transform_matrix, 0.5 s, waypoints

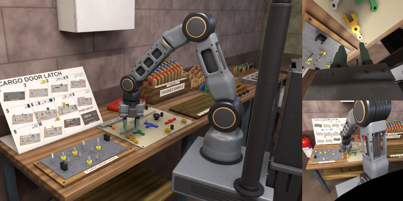R 434 22 81, 1 0 -100, -79 -62 -1, 36. Base. Camera -83 941 562, 40 -86 -33, -90 -43 3
matrix: 0.618 -0.786 0.007 0.434 -0.786 -0.618 0.004 0.022 0.001 -0.008 -1.000 0.081; gripper: 0.036
base: 0.000 0.000 0.000

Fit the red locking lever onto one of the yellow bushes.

matrix: 0.059 -0.998 0.000 0.399 -0.998 -0.059 -0.003 -0.150 0.003 0.000 -1.000 0.081
